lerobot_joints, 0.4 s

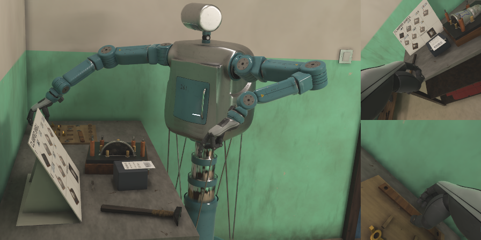R joints 85 66 -113 60 71 -30 50, 527 -615 893, 0 -1 -100, 83 -56 0, 32, tips 15 23 124, 22 70 125, 4 70 125. L joints 33 97 -49 131 60 -37 33, 379 359 988, 0 0 -100, -95 30 0, 0, tips 33 -78 95, 29 -110 121, 5 -40 64. Torso joints 361. Base. Camera 1661 1331 1535, -72 -65 -26, -68 73 6
{"right_j1.pos": 84.5, "right_j2.pos": 65.6, "right_j3.pos": -113.1, "right_j4.pos": 60.1, "right_j5.pos": 70.6, "right_j6.pos": -29.7, "right_j7.pos": 50.3, "right_grip.pos": 33, "right_thumb_x.pos": 15.0, "right_thumb_y.pos": 23.0, "right_thumb_z.pos": 124.1, "right_index_x.pos": 21.5, "right_index_y.pos": 70.0, "right_index_z.pos": 125.3, "right_middle_x.pos": 3.8, "right_middle_y.pos": 70.3, "right_middle_z.pos": 125.5, "left_j1.pos": 33.2, "left_j2.pos": 96.8, "left_j3.pos": -49.4, "left_j4.pos": 130.5, "left_j5.pos": 60.1, "left_j6.pos": -36.6, "left_j7.pos": 33.2, "left_grip.pos": 0, "left_thumb_x.pos": 32.7, "left_thumb_y.pos": -78.1, "left_thumb_z.pos": 94.7, "left_index_x.pos": 29.1, "left_index_y.pos": -110.2, "left_index_z.pos": 120.9, "left_middle_x.pos": 5.2, "left_middle_y.pos": -39.9, "left_middle_z.pos": 64.3, "t1.pos": 361.0, "forward.pos": 0.0, "left.pos": 0.0, "turn_left.pos": 0.0}

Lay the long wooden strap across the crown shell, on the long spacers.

{"right_j1.pos": 83.0, "right_j2.pos": 64.7, "right_j3.pos": -112.9, "right_j4.pos": 58.6, "right_j5.pos": 71.1, "right_j6.pos": -28.5, "right_j7.pos": 50.9, "right_grip.pos": 26, "right_thumb_x.pos": 15.0, "right_thumb_y.pos": 28.0, "right_thumb_z.pos": 124.1, "right_index_x.pos": 21.5, "right_index_y.pos": 65.0, "right_index_z.pos": 125.3, "right_middle_x.pos": 3.8, "right_middle_y.pos": 65.4, "right_middle_z.pos": 125.5, "left_j1.pos": 33.2, "left_j2.pos": 96.7, "left_j3.pos": -49.4, "left_j4.pos": 130.5, "left_j5.pos": 60.1, "left_j6.pos": -36.7, "left_j7.pos": 33.2, "left_grip.pos": 0, "left_thumb_x.pos": 32.7, "left_thumb_y.pos": -78.1, "left_thumb_z.pos": 94.6, "left_index_x.pos": 29.1, "left_index_y.pos": -110.0, "left_index_z.pos": 121.0, "left_middle_x.pos": 5.2, "left_middle_y.pos": -39.9, "left_middle_z.pos": 64.2, "t1.pos": 361.1, "forward.pos": 0.0, "left.pos": 0.0, "turn_left.pos": 0.0}
